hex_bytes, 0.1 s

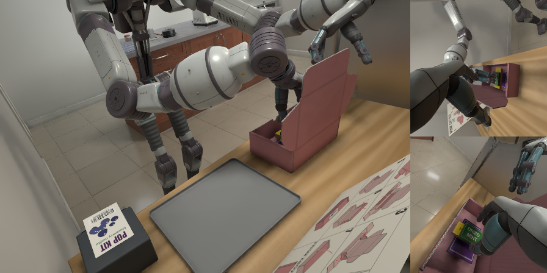R 213 386 645, 7 99 -9, 79 0 62, 65, tips 22 15 153, 30 100 154, 6 101 154. L 356 253 706, 2 78 -62, 100 -2 0, 110, tips 21 6 154, 30 -124 155, 6 -125 154. Base. Camera 1363, -7 54 84, 99 14 0

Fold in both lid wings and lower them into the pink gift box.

81573A7597E17B67A774A8008008008008008008008008008008008008008008001D58017E87F48018237F780081D800800800800
